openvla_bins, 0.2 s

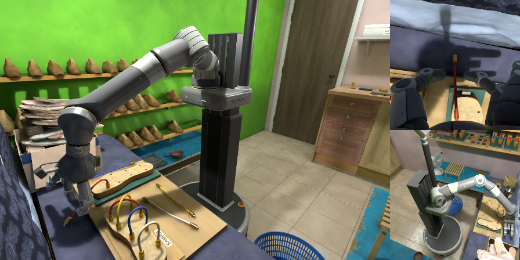R -367 231 618, -19 95 24, -76 -30 57, 38, tips 0 -32 158, 30 125 157, 0 29 160, -30 125 157. Base. Camera 498, 3 -93 -36

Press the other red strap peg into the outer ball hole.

120 136 124 122 127 124 47 128 129 128 128 128 128 128 125 128 128 128 128 128 128 128
